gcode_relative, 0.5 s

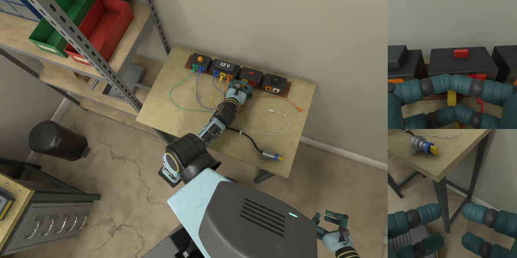R 316 -165 80, 35 74 -57, 91 -42 0, 18, tips 19 -17 109, 19 17 109, -19 17 109, -19 -17 109. L 474 412 51, 85 40 -34, 42 -91 -1, 0, tips 19 4 108, 19 -6 109, -19 -3 106, -19 8 109. Base. Camera 73 74 983, 9 32 -94, 79 -61 -13

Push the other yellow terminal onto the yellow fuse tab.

T1 G91 G1 X0.2 Y0.3 Z0.0
T2 G91 G1 X0.0 Y0.0 Z0.0 A0.0 B0.0 C0.0 S13.0
T2 M100 (thumb) 0.0 13.6 5.2
T2 M100 (index) 0.0 -17.1 8.9
T2 M100 (middle) 0.0 -18.8 7.6
T2 M100 (ring) 0.0 16.2 8.5
